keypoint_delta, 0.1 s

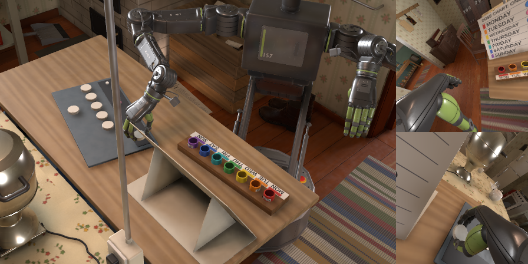R -152 1184 1300, -1 100 0, -85 0 -53, 34, tips 15 23 124, 24 71 125, 5 74 125, -10 42 56, -22 42 51. L 493 977 1163, 0 100 0, 26 0 96, 96, tips 15 12 123, 21 -106 124, 4 -106 125, -13 -107 122, -28 -104 102. Base. Camera 1262, 3 67 74, 100 -4 0

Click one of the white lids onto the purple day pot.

R551500500485500496513501509t502532488i498486497m500482494r500501500l500500500 L500500500 B500500500
